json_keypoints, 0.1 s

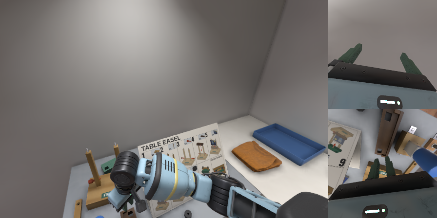R 432 -34 115, 9 7 -99, -50 86 2, 18. L 700 308 776, 99 -16 -2, 14 93 -33, 110. Base. Camera 118 -37 656, 81 -36 -46, -41 -91 0
{"right": {"points": [421.2, -42.5, 234.1, 441.8, -49.8, 114.6, 422.8, -17.3, 115.2]}, "left": {"points": [581.2, 327.4, 778.3, 709.0, 368.8, 754.2, 690.2, 247.6, 797.6]}, "base": [0.0, 0.0, 0.000]}

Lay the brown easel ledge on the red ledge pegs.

{"right": {"points": [406.1, -38.8, 217.9, 415.0, -42.0, 96.8, 405.3, -5.9, 101.0]}, "left": {"points": [580.9, 327.4, 778.5, 708.7, 368.8, 754.5, 690.0, 247.7, 797.9]}}
